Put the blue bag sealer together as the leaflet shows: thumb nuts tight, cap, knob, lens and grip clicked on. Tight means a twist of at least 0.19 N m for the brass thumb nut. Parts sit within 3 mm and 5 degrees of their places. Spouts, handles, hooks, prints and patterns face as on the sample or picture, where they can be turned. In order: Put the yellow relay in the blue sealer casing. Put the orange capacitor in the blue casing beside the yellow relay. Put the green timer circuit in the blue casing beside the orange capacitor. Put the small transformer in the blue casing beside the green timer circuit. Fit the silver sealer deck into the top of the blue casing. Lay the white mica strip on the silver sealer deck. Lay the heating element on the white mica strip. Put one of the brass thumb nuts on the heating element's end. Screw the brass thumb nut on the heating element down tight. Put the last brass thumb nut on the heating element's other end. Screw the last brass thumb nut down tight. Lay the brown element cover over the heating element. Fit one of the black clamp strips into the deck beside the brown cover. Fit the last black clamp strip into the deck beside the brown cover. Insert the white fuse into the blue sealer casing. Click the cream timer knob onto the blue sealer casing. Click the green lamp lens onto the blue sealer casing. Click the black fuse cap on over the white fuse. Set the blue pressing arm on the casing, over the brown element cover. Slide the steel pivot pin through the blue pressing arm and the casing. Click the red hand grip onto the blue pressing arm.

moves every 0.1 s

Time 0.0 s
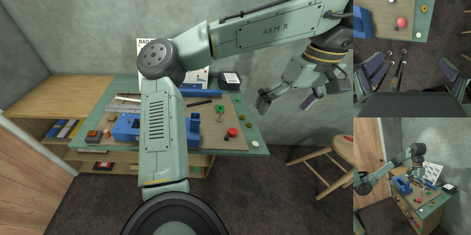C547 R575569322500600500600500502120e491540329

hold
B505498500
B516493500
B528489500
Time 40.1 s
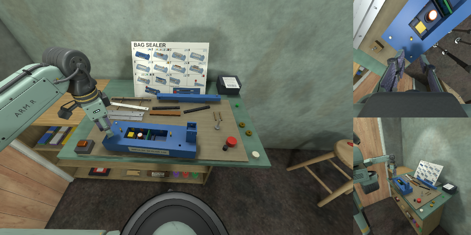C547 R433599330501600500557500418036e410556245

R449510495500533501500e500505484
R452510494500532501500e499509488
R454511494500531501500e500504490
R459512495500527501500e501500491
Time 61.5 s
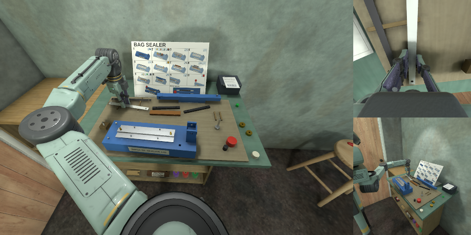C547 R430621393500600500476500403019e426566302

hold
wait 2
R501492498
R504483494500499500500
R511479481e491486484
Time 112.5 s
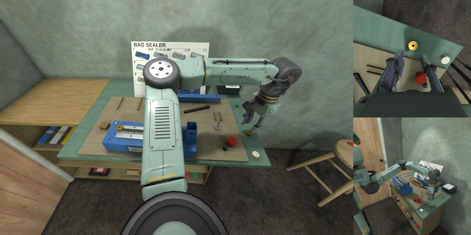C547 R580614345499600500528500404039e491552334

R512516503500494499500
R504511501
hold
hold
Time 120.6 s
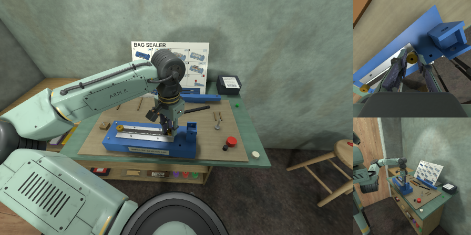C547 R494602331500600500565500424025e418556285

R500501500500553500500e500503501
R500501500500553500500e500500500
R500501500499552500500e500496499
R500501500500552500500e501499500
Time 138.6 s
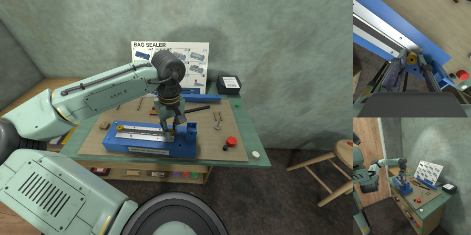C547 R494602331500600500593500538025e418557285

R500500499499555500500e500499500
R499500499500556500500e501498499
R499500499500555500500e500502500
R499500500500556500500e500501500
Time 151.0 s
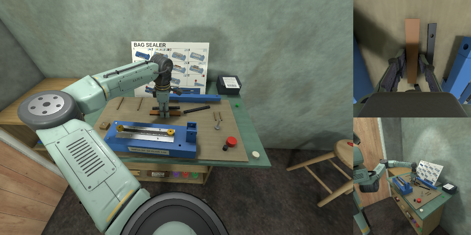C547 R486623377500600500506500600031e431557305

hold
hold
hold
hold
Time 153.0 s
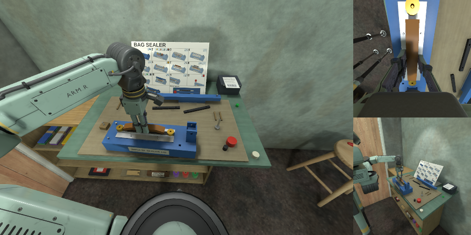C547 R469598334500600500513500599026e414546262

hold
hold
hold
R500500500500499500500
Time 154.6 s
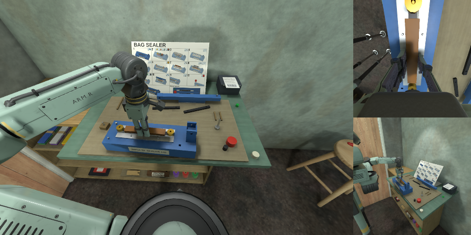C547 R469604334499600500512500599026e414548263

R500500500
hold
hold
hold
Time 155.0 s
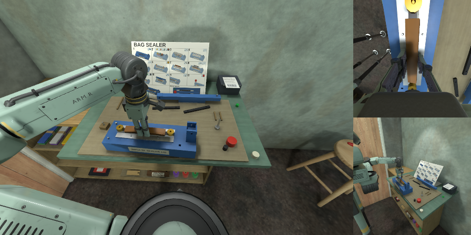C547 R469603334499600500512500599025e413548263

hold
hold
R500500500500500500503
hold
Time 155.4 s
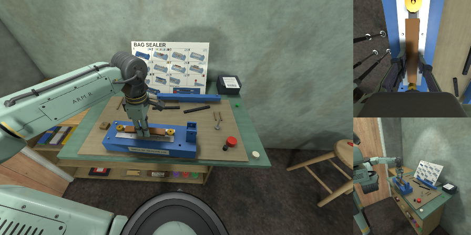C547 R469603334499600500512500599028e414548263

hold
R500503500
R500505500
R500505500
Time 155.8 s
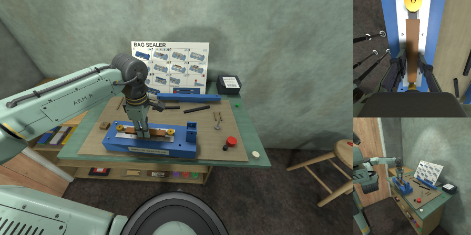C547 R469605334499600500512500599029e413549263

R500504500
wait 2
R500500500
hold
R500500500500500500504
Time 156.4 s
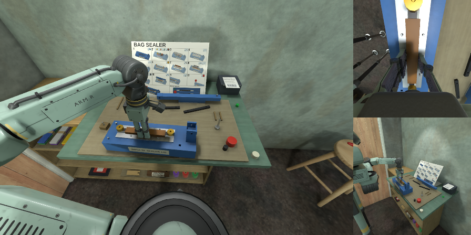C547 R469606334499600500512500599029e413549263

hold
R500496500
R500488501
R504484503500505500495
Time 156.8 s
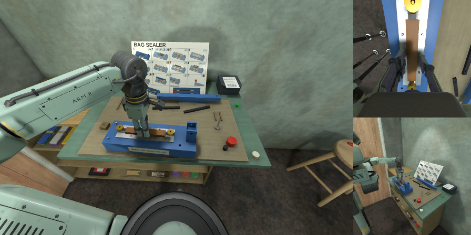C547 R469602334499600500513500599033e414549263

R510487508500513500500
R516491515500522500500
R522497520499530500500e507504534
R526500523499535500500e509506539
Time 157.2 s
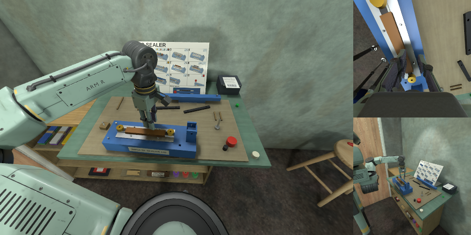C547 R477599341499600500548501588028e416549273

R527502524500537500500e511508539
R527502523500536500500
R527501523500536499500
R527502524500536499500
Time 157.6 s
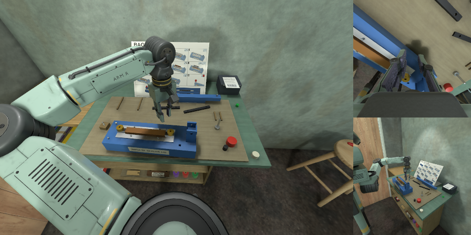C547 R489600351500600500587500550028e422553290

R526505523500536500500e517509533
R527507523500537500500e519508532
R528508524500537500500e519512531
R527509524501537500500e521512530
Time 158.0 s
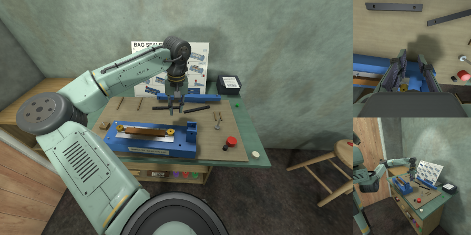C547 R501603361499600499600501497028e430558305

R526510523501536500500e521511527
R527510523500536499500e523510526
R526511523500536499500e523511524
R526511523501536500500e524511523
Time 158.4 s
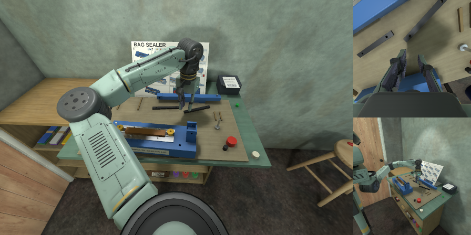C547 R513608371500600499584500445028e441563316

R526510523501536500500e526508522
R526509523501536500500e526507520
R525509522501534499500e527507519
R522511519500530499500e523507515
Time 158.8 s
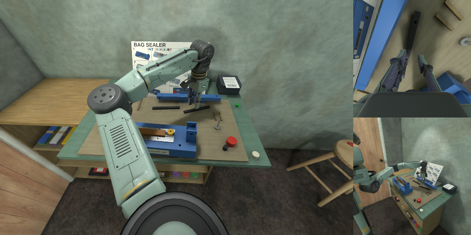C547 R524612380500600499545499411028e453566325

R515512514500522500500
R510512509501514500500
R505510504501507500500
R501507502
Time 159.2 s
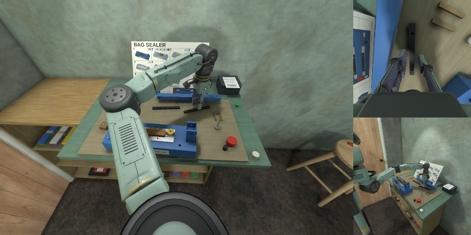C547 R528617384500600499527500404028e458569329

R500504500
R500501500
hold
hold
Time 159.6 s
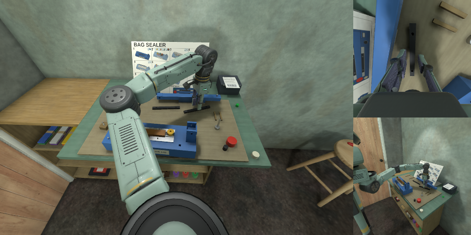C547 R528617384500600500528500404028e458570329

R500505499
R500510499
R500510500500501499500
R500507501
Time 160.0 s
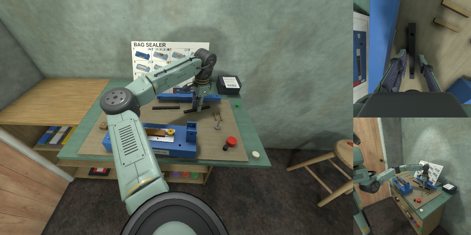C547 R528621384500600500527500404028e457571329

hold
R500501500
R500500500500500500483
hold
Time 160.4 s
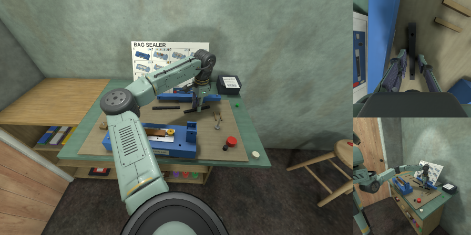C547 R528621384500600500527500404024e457572329

hold
hold
hold
hold
R500500500500500500496
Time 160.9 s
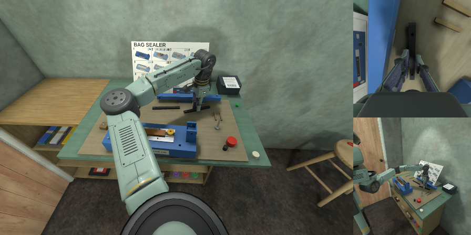C547 R528621384501600500527500404014e457572329

R500500500500500500505
hold
hold
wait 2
R498491498
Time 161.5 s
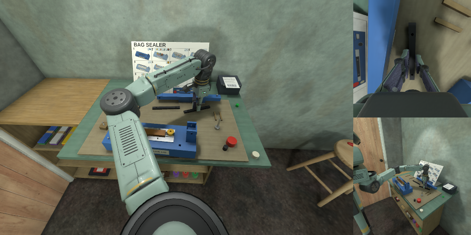C547 R528621384500600500527500404014e457572329

R493482494500501500500e493488495
R480479484500504500500
R466481474500507500500
R456482466500508500500e456490468
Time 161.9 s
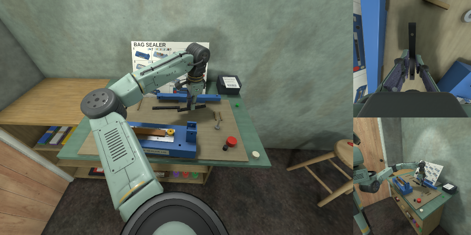C547 R517612376501600501520501402014e448568323

R452483462499509500500e455479460
R451484461499510500500e457483456
R450485461499510500500e461483452
R449485460498510501500e464482448
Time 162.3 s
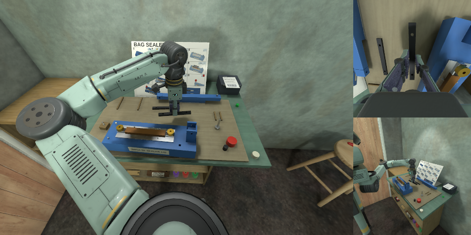C547 R495605359501600501506501400014e429561304

R450484460498510501500e468489447
R451484461499510500500e472486442
R455486465499509500500e478486444
R463492471499508500500e484495455
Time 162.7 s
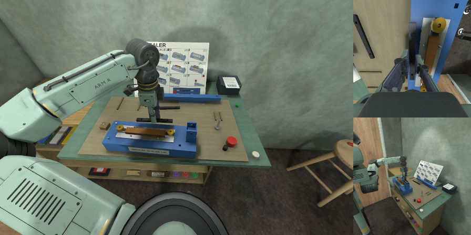C547 R475599344501600501492501400014e416555280

R473500478499506500500
R485505488
R494507496
R499505499
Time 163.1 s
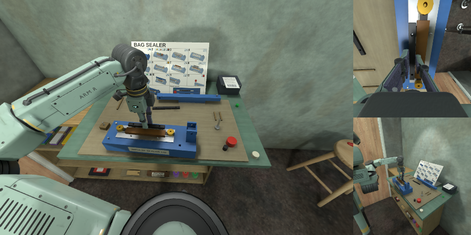C547 R470601339501600500488500401014e413558271

R500502500
hold
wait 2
R500500500500501500500
R500501500
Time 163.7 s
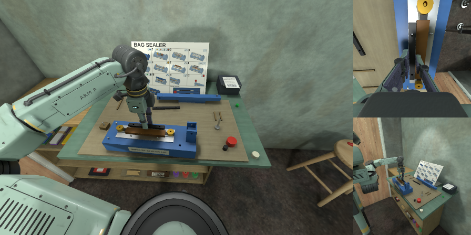C547 R470601339501600500487500401014e412558271

R500503500
R500504500
R500503500
hold
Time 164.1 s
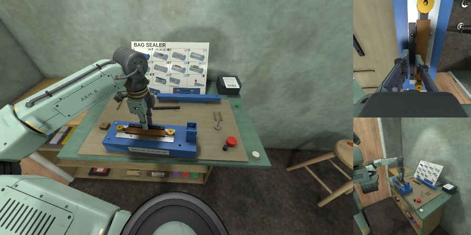C547 R469603339500600500487500401014e412559271

hold
R500500500500500500510
R500499500500500500506
R500497501
R500495503
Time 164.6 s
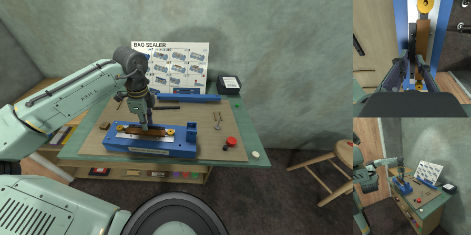C547 R470602339500600500487500401020e412558271

R501497508
R501499513
R501500510
hold
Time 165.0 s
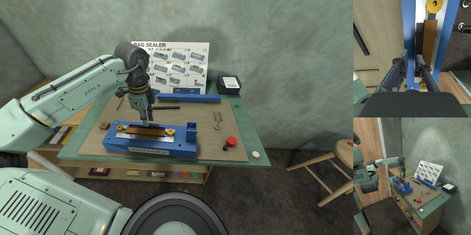C547 R470601343500600500487500401020e414558275

R500500500
hold
hold
R500502500
R500504500
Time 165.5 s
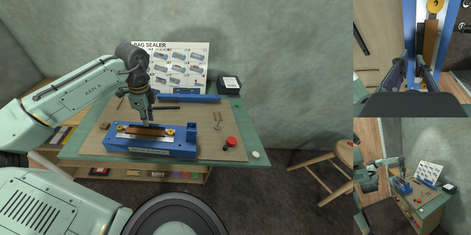C547 R470602344500600500487500401020e414558275

R500505500
R500504500e500499499
R500504500e501498500
R500504500
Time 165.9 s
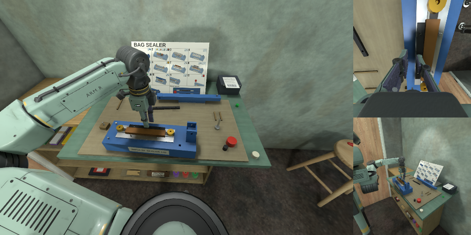C547 R470604344500600500487500401020e413558275

hold
hold
hold
R501493501
R502486504500499500507
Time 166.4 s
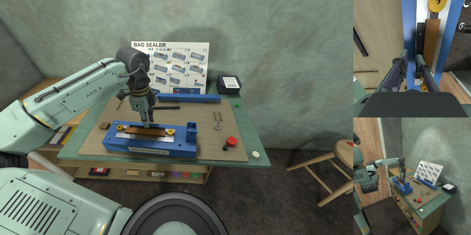C547 R470603344500600500487500401020e414558275

R506487516500498500500
R510495528500498500500e512492527
R514507541500497500500e516497537
R517515549500495500500e520502543
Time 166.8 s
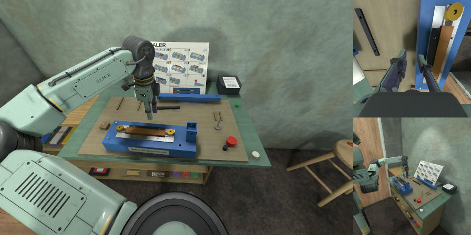C547 R474601355500600500491500400027e418556285

R519519553500495500500e524505546
R519520552501495501500e525508543
R518520550502495501500e526509540
R516520545501496500500e525509534
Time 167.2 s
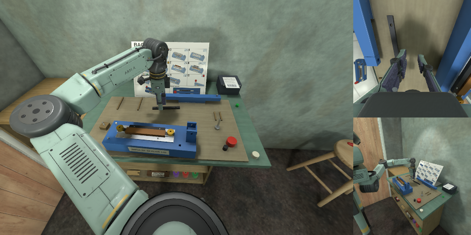C547 R483609377500600499498499400027e430559305

R511519533501497500500
R507517521
R504513511
R501509504501499500500
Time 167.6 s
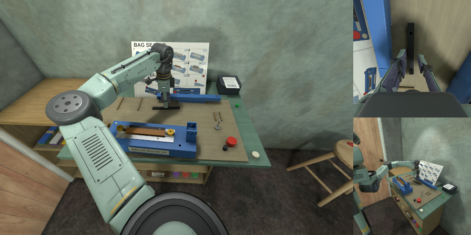C547 R486616387500600499501499400027e436563313

R500504501
R500501500
hold
hold
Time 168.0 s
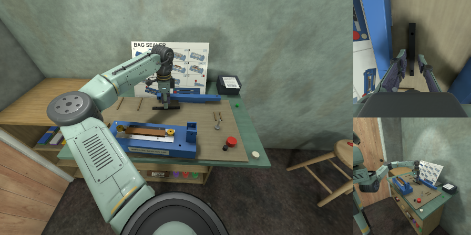C547 R487617387500600500502500400027e436563313

R500505500
R500510500
R500510500
R500507500
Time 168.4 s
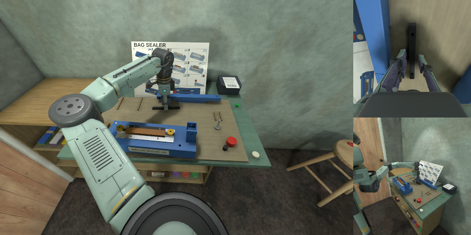C547 R487621387500600500502500400027e436565313

hold
R500501500
R500500500500501500483
hold
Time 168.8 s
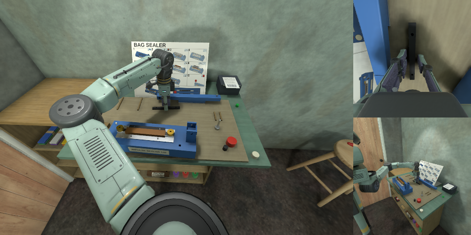C547 R487621387500600500501500400024e436566313

hold
hold
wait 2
R500500500500500500496
R500500500500500500505
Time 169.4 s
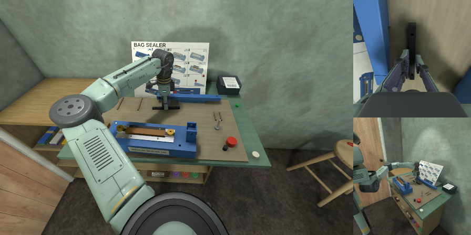C547 R487621387500600500501500400014e436566313

hold
hold
hold
hold
R499492498
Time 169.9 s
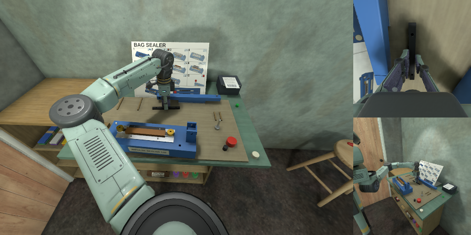C547 R486621387500600500501500400014e436566313

R498483494e497488494
R494477480500501500500e489486485
R490475466500502500500e480486474
R487475454500503500500e474486464
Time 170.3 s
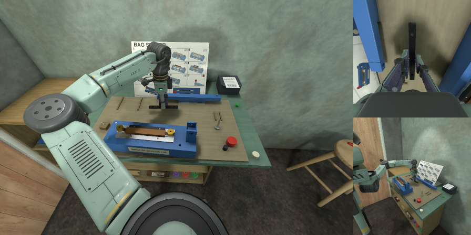C547 R483611377500600501499501400014e431560306

R485476449499503500500e474488460
R484477446499504500500e475490457
R484477446499504499500e478492456
R484478445498504499500e480493454
